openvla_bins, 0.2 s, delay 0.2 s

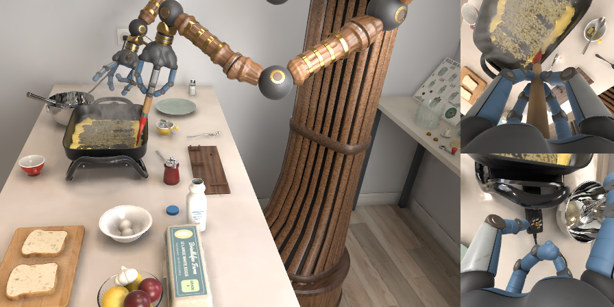R -500 -286 1870, -33 94 9, -81 -34 48, 55, tips 0 -37 179, 141 0 160, 0 38 178, 26 0 113. L -282 -223 1492, -31 84 44, -8 -48 87, 20, tips 0 20 178, 21 1 179, 0 -20 178, -19 0 178. Base. Camera 844, 8 -87 -49

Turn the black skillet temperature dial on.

128 128 129 128 128 128 72 128 128 128 128 128 128 128 128 128 128 128 128 127 128 129 128 128 128 7 128 128 128 129 128 129 128 127 128 128 127 128 128 128 128
